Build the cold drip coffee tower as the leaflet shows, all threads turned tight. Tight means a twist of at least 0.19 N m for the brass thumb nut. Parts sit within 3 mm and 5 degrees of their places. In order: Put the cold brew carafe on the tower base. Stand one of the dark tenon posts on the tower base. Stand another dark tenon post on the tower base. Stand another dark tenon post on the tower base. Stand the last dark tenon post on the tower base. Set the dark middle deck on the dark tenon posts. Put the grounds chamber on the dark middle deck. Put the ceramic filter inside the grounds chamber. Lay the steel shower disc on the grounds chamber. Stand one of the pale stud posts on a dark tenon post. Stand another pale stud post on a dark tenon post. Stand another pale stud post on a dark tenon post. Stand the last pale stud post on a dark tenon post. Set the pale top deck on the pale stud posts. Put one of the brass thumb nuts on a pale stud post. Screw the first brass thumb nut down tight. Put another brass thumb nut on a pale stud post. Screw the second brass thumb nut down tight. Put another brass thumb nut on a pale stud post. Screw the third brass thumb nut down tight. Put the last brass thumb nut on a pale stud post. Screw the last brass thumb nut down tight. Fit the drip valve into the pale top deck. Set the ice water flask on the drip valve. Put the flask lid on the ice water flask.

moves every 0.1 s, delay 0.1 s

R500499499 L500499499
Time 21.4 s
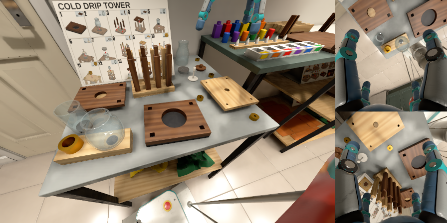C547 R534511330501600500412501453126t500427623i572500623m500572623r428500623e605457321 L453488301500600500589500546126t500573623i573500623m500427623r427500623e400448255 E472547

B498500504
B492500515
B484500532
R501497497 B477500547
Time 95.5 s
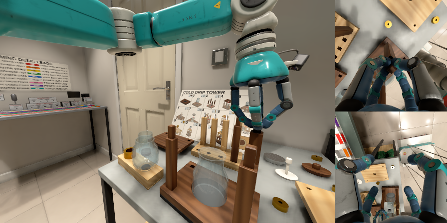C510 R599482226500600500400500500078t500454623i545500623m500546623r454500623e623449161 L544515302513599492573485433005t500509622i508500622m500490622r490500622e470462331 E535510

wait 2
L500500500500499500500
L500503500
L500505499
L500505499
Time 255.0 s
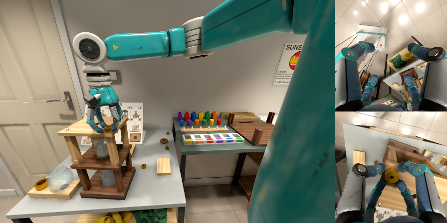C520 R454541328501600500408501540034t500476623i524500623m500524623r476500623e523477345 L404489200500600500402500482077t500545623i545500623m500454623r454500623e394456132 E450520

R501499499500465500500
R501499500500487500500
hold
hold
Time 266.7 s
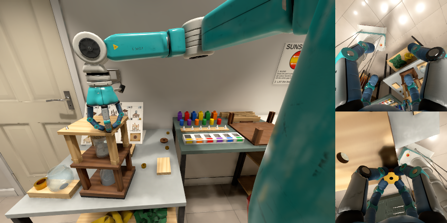C520 R454541328501600500538500407018t500485621i516500622m500516622r484500622e523477345 L404488200500600500402500482077t500545623i545500623m500454623r454500623e394455132 E450520

R501498499500559500500
R501498499500555500500
R501498499500535500500
R500498500500513500500
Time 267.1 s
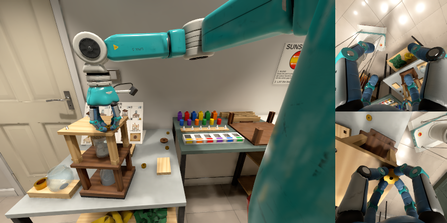C520 R454541328501600500459500409018t500485621i516500622m500516622r484500622e523478345 L404488200500600500402500482077t500545623i545500623m500454623r454500623e394455132 E450520

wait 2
R501497499t500523485i467500476m500466475r533500475
Rt500508496i487500494m500487494r513500494
Rt500499500i501500500m500501500r499500500
Rt500498500i502500500m500502500r498500500
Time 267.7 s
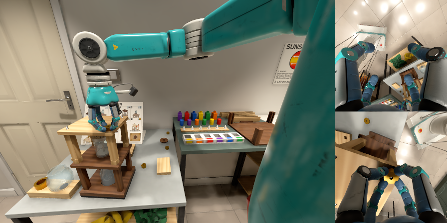C520 R454541328501600500455500411019t500484622i516500622m500517622r484500622e523478345 L404488200500600500402500482077t500545623i545500623m500454623r454500623e394455132 E450520

Rt500497500i503500500m500503500r497500500
Rt500497499i503500499m500502499r498500499
Rr498500499
Rt500499500i502500500m500502500r498500500
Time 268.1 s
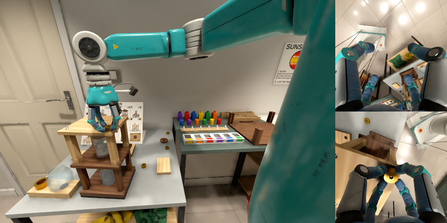C520 R454541328501600500455500411026t500481622i519500622m500520623r480500622e523478345 L404488200500600500402500482077t500545623i545500623m500454623r454500623e394455132 E450520

R501499500500496500500t500498501i503500501m500503501r497500501
R501499500500476500500t500497502
R501499499500454500500r498500501
R500499499500443500500i502500500e500495500
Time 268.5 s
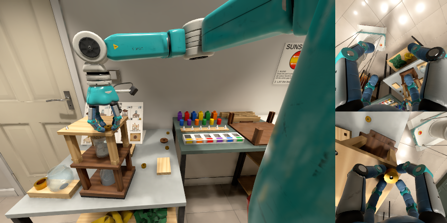C520 R454541328501600500468500405030t500478622i522500623m500522623r478500623e523478345 L404488200500600500402500482077t500545623i545500623m500454623r454500623e394455132 E450520

R500499499500441500500t500499500m500501500
R501499500500442500500i501500500r499500500
R501499499500442500500
R501498500500441501500
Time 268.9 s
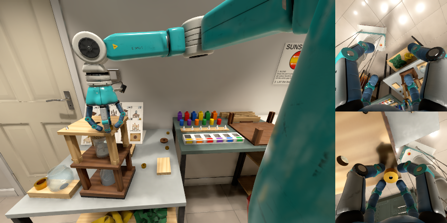C520 R454541328501600499551499414033t500477623i524500623m500523623r477500623e523477345 L404488200500600500402500482077t500545623i545500623m500454623r454500623e394456132 E450520

R501498499500441501500
R501499499501441500500
R501499500501441500500
R500499500500441500500
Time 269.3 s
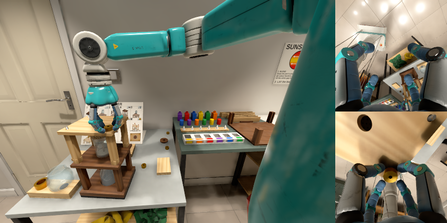C520 R454541328501600500599499483034t500476623i524500623m500523623r476500623e523477345 L404488200500600500402500482077t500545623i545500623m500454623r454500623e394456132 E450520

R501499499500442500500
R501499499500441500500
R501498500500441500500
R501498500500441500500
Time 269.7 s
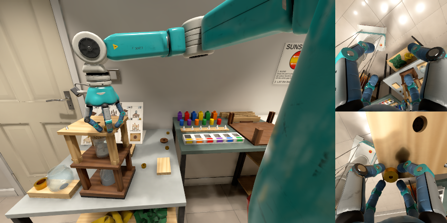C520 R454541328501600500577499564034t500476623i524500623m500523623r476500623e523477345 L404488200500600500402500482077t500545623i545500623m500454623r454500623e394456132 E450520

R500498499500441500500
R500499499500441500500
R501499499500442500500
R501499500500442500500e500496500
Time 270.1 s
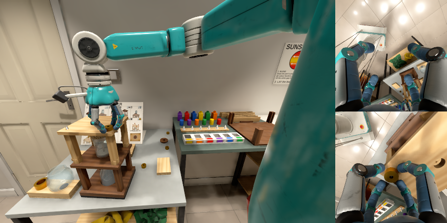C520 R454541328501600500499500600034t500476623i524500623m500524623r476500623e523477345 L404488200500600500402500482077t500545623i545500623m500454623r454500623e394456132 E450520

R501498500500441500500
R500498500500441501500
R501499499500441500500
R501499500500441500500
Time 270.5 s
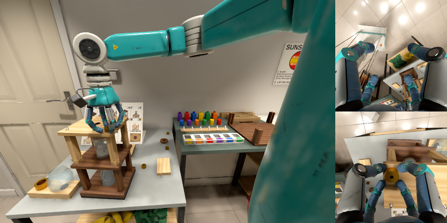C520 R454541328500600500423501564034t500476623i524500623m500524623r476500623e523476345 L404489200500600500402500482077t500545623i545500623m500454623r454500623e394456132 E450520

R500499500500445500500
R500498499500465500500
R501498499
hold
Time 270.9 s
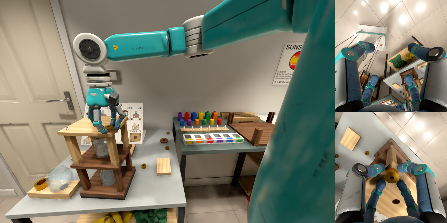C520 R454541328501600499400501497034t500476623i524500623m500524623r476500623e523476345 L404489200500600500402500482077t500545623i545500623m500454623r454500623e394456132 E450520

hold
Rt500505500i496500500m500495500r505500500
hold
Rt500505500i496500500m500495500r505500500
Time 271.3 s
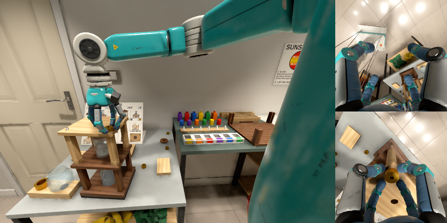C520 R454541328501600499400501496030t500479623i522500623m500522623r478500623e523476345 L404489200500600500402500482077t500545623i545500623m500454623r454500623e394456132 E450520

Rt500505500i496500500m500495500r505500500
Rt500505500i496500500m500495500r505500500
Rt500503500i496500500m500499500r505500500
Rt500506497i492500497m500490496r509500496
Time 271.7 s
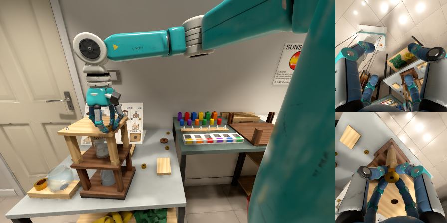C520 R454541328501600499400501496022t500483624i519500623m500519624r483500624e523476345 L404489200500600500402500482077t500545623i545500623m500454623r454500623e394456132 E450520

Rt500519489i474500484m500472482r526500483
Rt500529478i462500468m500459465r538500466
Rt500531475i459500462m500457460r541500461
R500498499500512500500i460500464m500458461r540500463
R500498499500535500500
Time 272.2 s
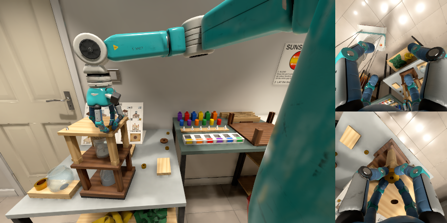C520 R454542328501600499400501496018t500485622i517500622m500517623r485500622e523476345 L404489200500600500402500482077t500545623i545500623m500454623r454500623e394456132 E450520

R501498499500553500500
R501498499500558500500t500529477
R501498500500559500500
R501498500500559500500
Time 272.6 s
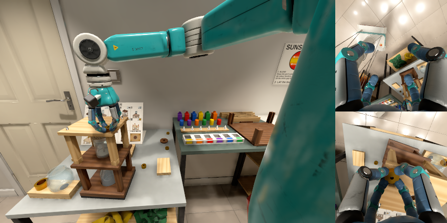C520 R454542328501600499419501558018t500486622i516500622m500517623r485500622e523477345 L404489200500600500402500482077t500545623i545500623m500454623r454500623e394456132 E450520

R501498499500559500500
R500498499500559500500e500497500
R500498499500559500500
R501498500500558500500
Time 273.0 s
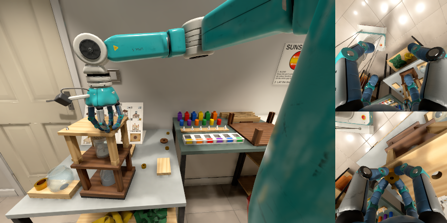C520 R454542328501600500493500600018t500486622i516500622m500517623r485500622e523477345 L404489200500600500402500482077t500545623i545500623m500454623r454500623e394456132 E450520

R501498500500559500500
R501498500500559500500
R501498499500559500500
R501498499500559500500
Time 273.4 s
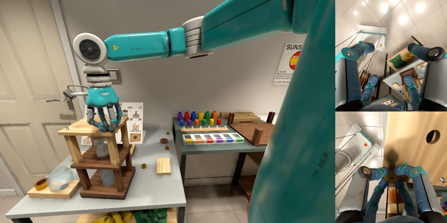C520 R454542328501600500571500570018t500486622i516500622m500517623r485500622e523477345 L404489200500600500402500482077t500545623i545500623m500454623r454500623e394456132 E450520

R501498499500559500500
R501498499500559500500
R501498499500559500500
R501498499500558500500
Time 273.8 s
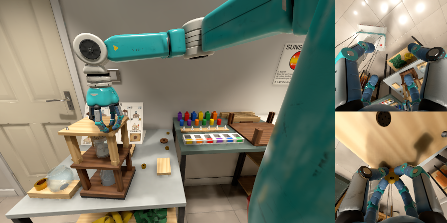C520 R454542328500600500600499490018t500486622i516500622m500517623r485500622e523478345 L404489200500600500402500482077t500545623i545500623m500454623r454500623e394456132 E450520

R501498499500558500500
R501498499500559500500e500499500
R501498500500559500500
R501498500500559500500
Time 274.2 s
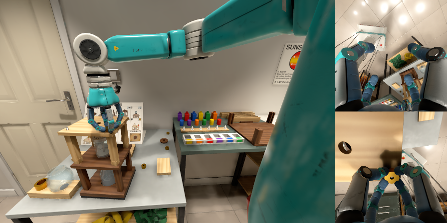C520 R454542328500600500557500418018t500486622i516500622m500517623r485500622e523478345 L404489200500600500402500482077t500545623i545500623m500454623r454500623e394456132 E450520

R501498499500559500500
R500498499500559500500
R500498499500546500500
R501498499500522500500
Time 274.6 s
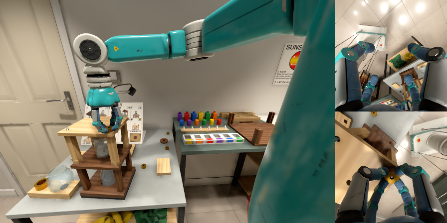C520 R454542328500600500474500404018t500486622i516500622m500517623r485500622e523479345 L404489200500600500402500482077t500545623i545500623m500454623r454500623e394456132 E450520

R501498499500506500500
hold
hold
Rt500516490i476501485m500474484r524501485
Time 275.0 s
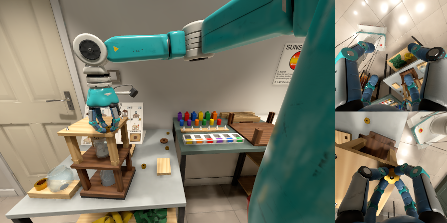C520 R454542328500600500455500411018t500485622i517500622m500517623r485500622e523479345 L404489200500600500402500482077t500545623i545500623m500454623r454500623e394456132 E450520

Rt500501500i499500500m500499500r501500500
Rt500499500i501500500m500501500r499500500
Rt500498500i502500500m500502500r498500500
Rt500497499i503500499m500503499r497500499
Rt500495500i505500500m500504500r495500500
Rt500495500i505500500m500504500r494500500
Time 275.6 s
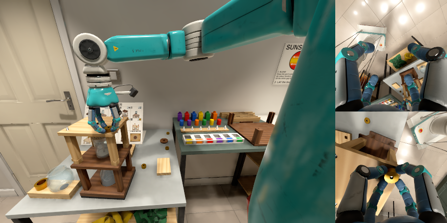C520 R454542328500600500455500411025t500481622i520500622m500520623r481500623e523479345 L404489200500600500402500482077t500545623i545500623m500454623r454500623e394456132 E450520

Ri503500501r496500501
hold
hold
R501499500500487500500t500499501
R501498500500464500500
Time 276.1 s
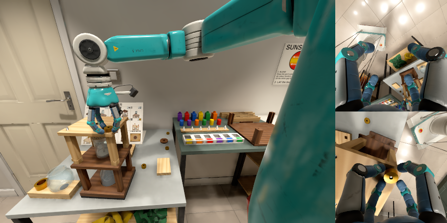C520 R454542328500600500455500411033t500477623i524500623m500524623r476500623e523479345 L404489200500600500402500482077t500545623i545500623m500454623r454500623e394456132 E450520

R501498500500448500500
R500499499500442500500e500497500
R500499499500441500500
R500498499500441500500
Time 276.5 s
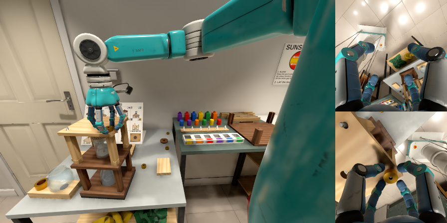C520 R454542328501600500520500402034t500476623i524500623m500524623r476500623e523478345 L404489200500600500402500482077t500545623i545500623m500454623r454500623e394456132 E450520

R501498500500441500500
R501499500500441500500
R501499500500441501500
R501499499500441501500
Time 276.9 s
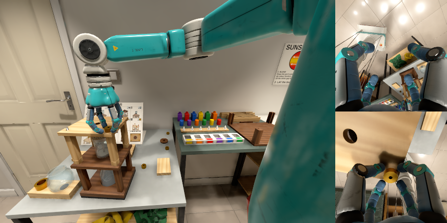C520 R454542328501600499588499453034t500476624i524500623m500524623r476500623e523478345 L404489200500600500402500482077t500545623i545500623m500454623r454500623e394456132 E450520

R501498499501442500500
R501498499501442500500
R500498499500441500500
R501499500500441500500
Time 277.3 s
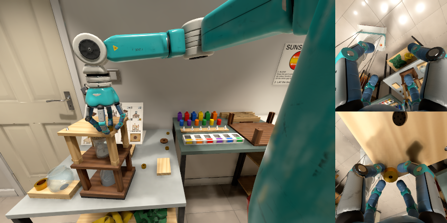C520 R454542328501600500593499537034t500476624i524500623m500524623r476500623e523478345 L404489200500600500402500482077t500545623i545500623m500454623r454500623e394456132 E450520

R501499500500441500500
R501499500500441500500
R500499499500441500500
R500498499500441501500
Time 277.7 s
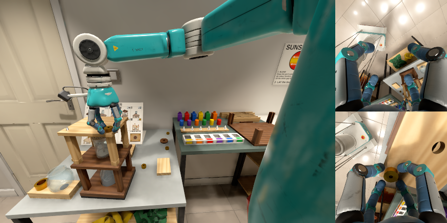C520 R454542328501600500532500595034t500476624i524500623m500524623r476500623e523477345 L404489200500600500402500482077t500545623i545500623m500454623r454500623e394456132 E450520

R501498500500442501500
R501499500500442500500
R501499499500441500500e499495500
R500498499500441500500
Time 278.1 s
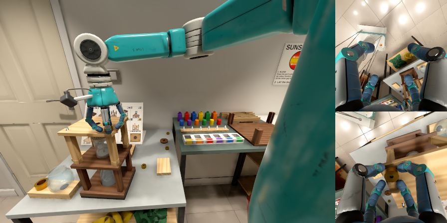C520 R454542328500600500448500585034t500476624i524500623m500524623r476500623e523477345 L404489200500600500402500482077t500545623i545500623m500454623r454500623e394456132 E450520

R501498500501441500500
R501498500501441500500
R501499500500454500500
R500499499500477500500
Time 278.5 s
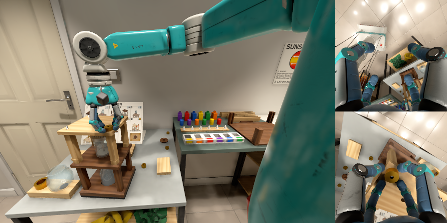C520 R454541328500600500401500515034t500476624i524500623m500524623r476500623e523475345 L404488200500600500402500482077t500545623i545500623m500454623r454500623e394455132 E450520

hold
hold
hold
Rt500506500i495500500m500495500r506500500
hold
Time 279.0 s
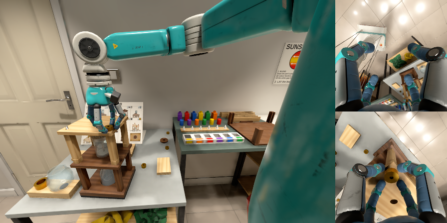C520 R454541328500600500400500495034t500476624i524500623m500524623r476500623e523475345 L404488200500600500402500482077t500545623i545500623m500454623r454500623e394455132 E450520

Rt500506500i495500500m500495500r506500500
Rt500506500i495500500m500495500r506500500
Rt500506500i495500500m500495500r506500500
Rt500502499i499500499m500498499r503500499
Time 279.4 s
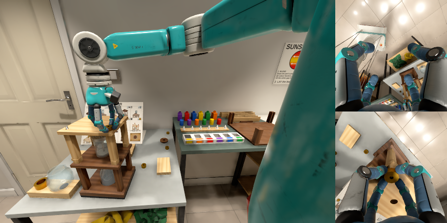C520 R454541328500600500400500495023t500483624i519500623m500519624r482500624e523475345 L404488200500600500402500482077t500545623i545500623m500454623r454500623e394455132 E450520

Rt500514492i481500489m500480489r520500488
Rt500525482i466500474m500465473r535500472
Rt500532473i458500461m500458460r542500459
Rt500531475i459500463m500459462r541500461
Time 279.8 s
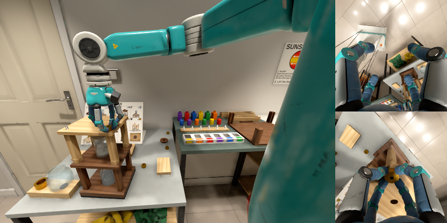C520 R454541328501600500400501495019t500485623i517500622m500517623r484500623e523475345 L404488200500600500402500482077t500545623i545500623m500454623r454500623e394455132 E450520

R501498499500513500500r540500462
R501498499500536500500t500530476i460500464
R501498500500552500500
R501498500500558500500
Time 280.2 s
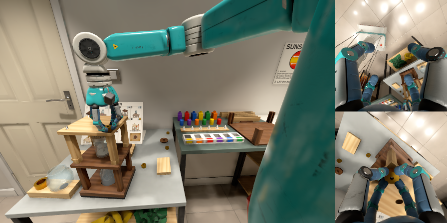C520 R454541328501600500402501519018t500486622i516500622m500517622r485500622e523476345 L404488200500600500402500482077t500545623i545500623m500454623r454500623e394455132 E450520

R500498500500559500500
R500498499500559500500
R501498499500559500500
R501498499500559501500
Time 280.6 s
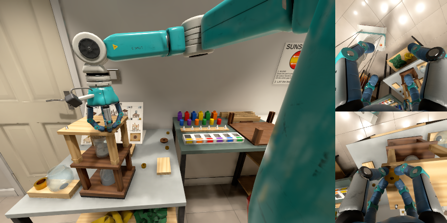C520 R454541328501600500451501587018t500486622i516500622m500517622r485500622e522476345 L404488200500600500402500482077t500545623i545500623m500454623r454500623e394455132 E450520

R501498500500559501500
R501498500500559500500
R501498500499559500500
R500498499500558500500e500496500
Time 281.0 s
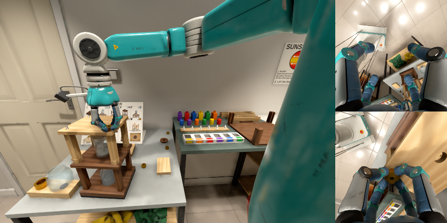C520 R454541328501600500535500594018t500486622i516500622m500517622r485500622e523477345 L404488200500600500402500482077t500545623i545500623m500454623r454500623e394455132 E450520

R501498499500559500500
R501498499500559500500
R501498500500533500500
R501497500500486500500
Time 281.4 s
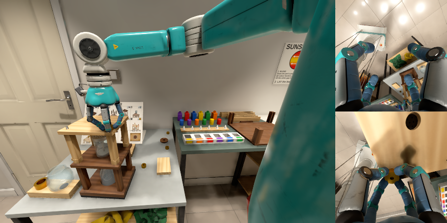C520 R454541328500600499594500534018t500486622i516500622m500517622r485500622e523476345 L404488200500600500402500482077t500545623i545500623m500454623r454500623e394455132 E450520

R501497499500453500500
R501497499501443500500
R501497499501455500500
R501497499500477500500
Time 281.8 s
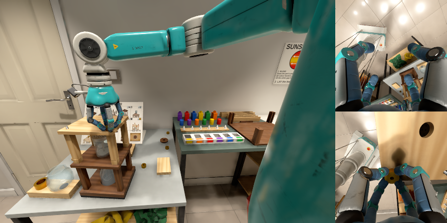C520 R454541328501600500568500573018t500486622i516500622m500517622r485500622e523476345 L404488200500600500402500482077t500545623i545500623m500454623r454500623e394455132 E450520

R500499499
R500501500
R501503500
hold
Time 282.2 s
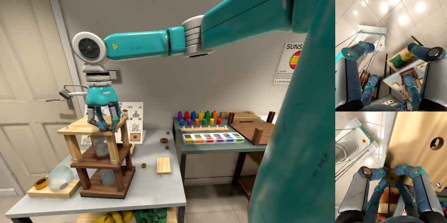C520 R453541328501600500552500585018t500486622i516500622m500517622r485500622e523476345 L404488200500600500402500482077t500545623i545500623m500454623r454500623e394455132 E450520

R501502499500513500500
R501503500500537500500
R502502500500553500500
R502502500500559500500
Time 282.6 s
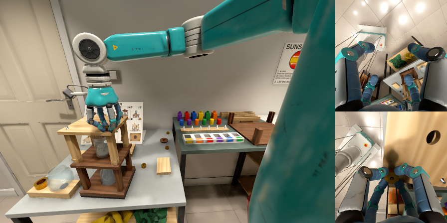C520 R453541328500600500571500571018t500486622i516500622m500517622r485500622e522477345 L404488200500600500402500482077t500545623i545500623m500454623r454500623e394455132 E450520

R502503500499560500500
R502503500499560499500
R502502500499560499500
R502502499500560499500
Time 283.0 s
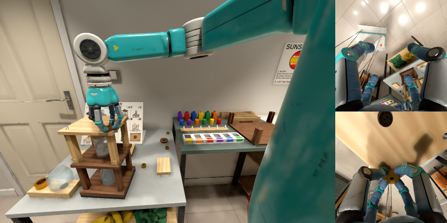C520 R453541328500600500600500492018t500486622i516500622m500517622r485500622e523477345 L404488200500600500402500482077t500545623i545500623m500454623r454500623e394455132 E450520

R502502500500561499500i460501464r540501462
R502502499500560500500i460501464r540501462
R502502499500560500500i460501464r540501462e500499500
R502502500499560499500i460501464r540501462
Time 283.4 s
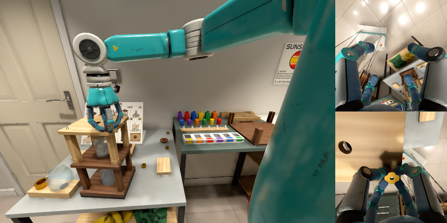C520 R453541328500600500558500419018t500486622i516500622m500517622r485500622e523478345 L404488200500600500402500482077t500545623i545500623m500454623r454500623e394455132 E450520

R502502500499560499500i460501464r540501462
R502502499500560500500i460501464r540501462
R502501499500547500500i460501464r540501462
R502499499499524499500i460502464r540501462
